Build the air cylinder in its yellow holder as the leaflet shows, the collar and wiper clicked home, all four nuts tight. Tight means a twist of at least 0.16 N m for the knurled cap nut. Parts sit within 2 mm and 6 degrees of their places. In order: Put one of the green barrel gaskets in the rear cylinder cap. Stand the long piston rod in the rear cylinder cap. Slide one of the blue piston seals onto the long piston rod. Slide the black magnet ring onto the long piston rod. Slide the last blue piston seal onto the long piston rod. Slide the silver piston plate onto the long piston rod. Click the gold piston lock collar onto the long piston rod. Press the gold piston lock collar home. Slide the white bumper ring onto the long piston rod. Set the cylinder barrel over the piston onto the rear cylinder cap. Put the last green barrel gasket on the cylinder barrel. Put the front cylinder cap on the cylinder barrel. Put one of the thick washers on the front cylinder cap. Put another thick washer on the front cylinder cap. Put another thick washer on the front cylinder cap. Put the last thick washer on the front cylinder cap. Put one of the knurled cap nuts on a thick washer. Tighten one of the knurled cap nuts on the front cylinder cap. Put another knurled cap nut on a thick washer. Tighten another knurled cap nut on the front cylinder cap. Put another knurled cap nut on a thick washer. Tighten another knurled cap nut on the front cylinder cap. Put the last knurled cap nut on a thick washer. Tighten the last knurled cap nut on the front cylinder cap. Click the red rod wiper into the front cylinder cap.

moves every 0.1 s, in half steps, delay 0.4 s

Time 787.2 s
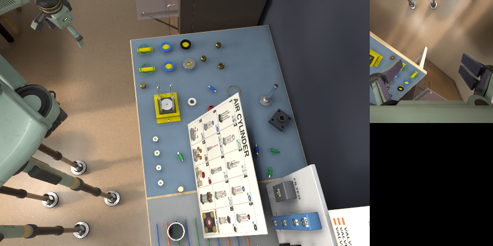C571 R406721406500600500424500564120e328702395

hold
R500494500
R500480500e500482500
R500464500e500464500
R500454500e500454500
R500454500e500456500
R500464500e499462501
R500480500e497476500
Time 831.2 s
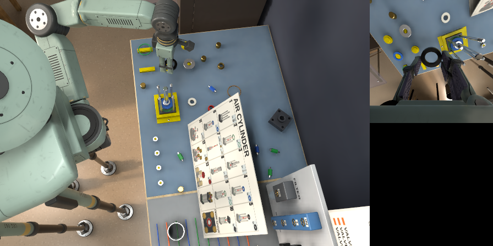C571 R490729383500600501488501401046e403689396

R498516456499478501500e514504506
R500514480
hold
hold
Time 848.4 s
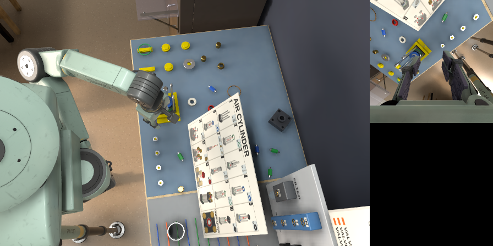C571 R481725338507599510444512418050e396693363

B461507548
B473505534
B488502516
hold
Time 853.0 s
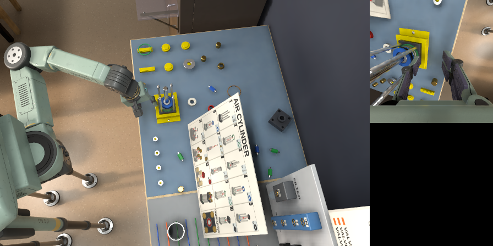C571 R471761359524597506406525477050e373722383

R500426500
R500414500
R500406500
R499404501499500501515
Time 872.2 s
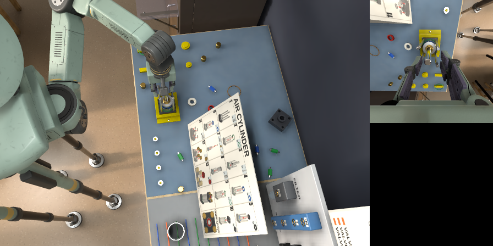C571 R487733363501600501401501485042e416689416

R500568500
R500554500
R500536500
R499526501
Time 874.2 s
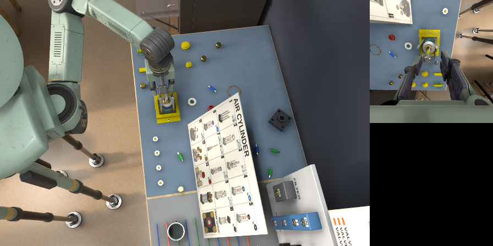C571 R489726363501600500401501485045e418687415

R567574515
R547594510
R528602506
R516604504
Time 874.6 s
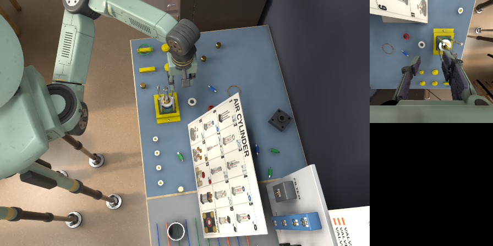C571 R509732368499600499401499486050e432688413

R507602501
R503584500
R500556500
R499528499
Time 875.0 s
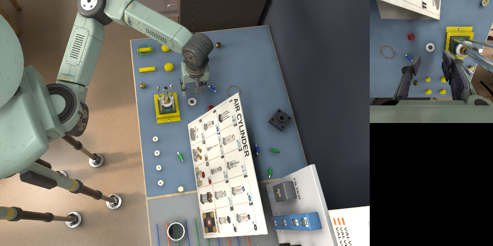C571 R514753369500600500401499486050e437697415

R500510500
R500502500
hold
hold
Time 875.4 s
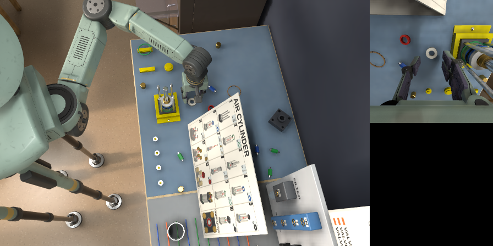C571 R514763369500600500401500486050e437703417

hold
R500520500
R500540500
R500550500
R500544500501500499477
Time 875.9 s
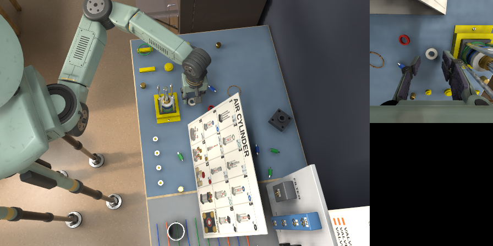C571 R514763369500600500401500486050e437703417

R500526500
R500510500500500500500
hold
R500500500
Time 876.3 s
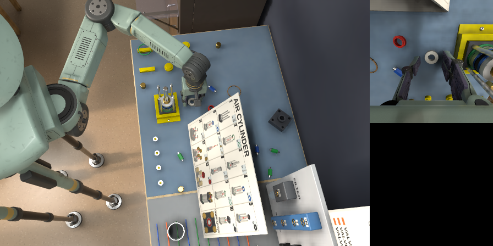C571 R514772369500600500401500486049e438707418

hold
hold
R500488500
R500472500
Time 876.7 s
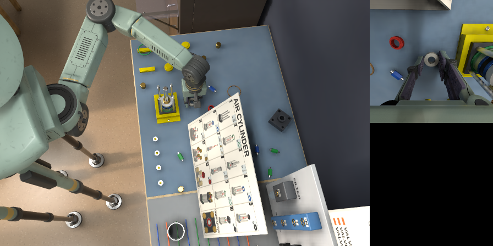C571 R514773369500600500401500486033e438708418

R500438500
R499408499
R496390499
R492386497
R486388497
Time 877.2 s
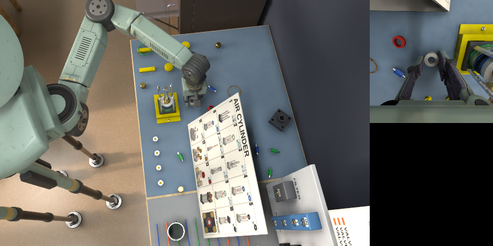C571 R514764369501600500401501486033e438705417

R479386496
R465392493
R448402488
R421436481
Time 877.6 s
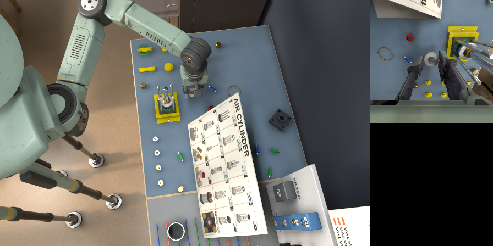C571 R512740369501600500401501486033e435694415

R405472476
R419504482
R448518488
R476516493
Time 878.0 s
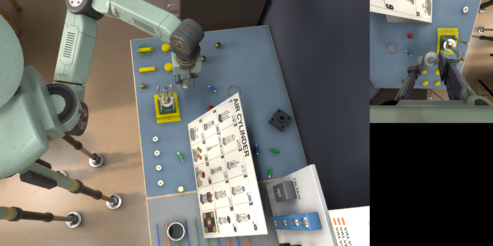C571 R502724366501600500401501486033e427686413

R492508497
hold
hold
R499504501
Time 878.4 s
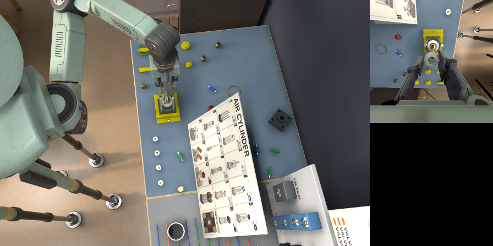C571 R490726363501600500401501486033e419687415

R499508501
R499518501
R500528500e496502501
R500532500e496506504
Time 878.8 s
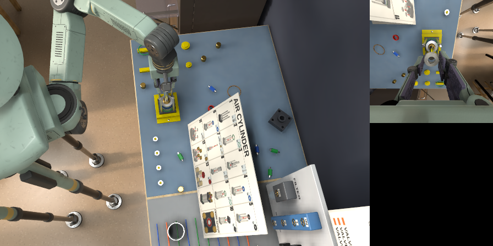C571 R489726363500600500401500486033e419687415

R500528500
R500518500
R500508500
hold
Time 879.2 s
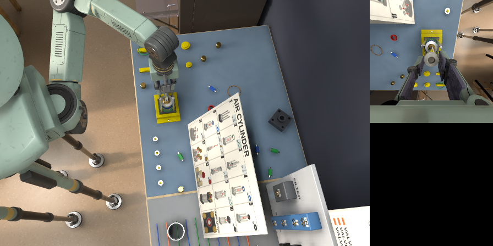C571 R489731363500600500401500486033e418688416

hold
R500500500500500500515
R500500500500500500509
hold
hold
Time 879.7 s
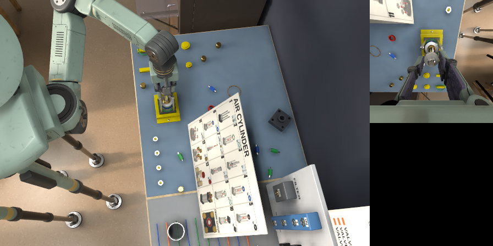C571 R489733363500600500401500486033e418689416

hold
hold
R500474500
R500452494500498500530
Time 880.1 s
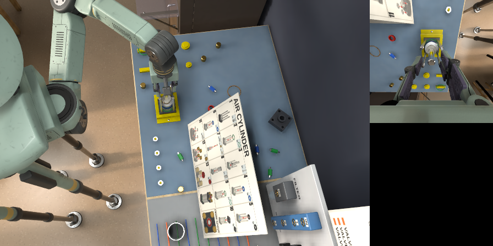C571 R489733363500600500401500486042e418689416

R503456463
R505480429
R508502404e575488481
R507514397500498500500e598512484
R508520392e605514477
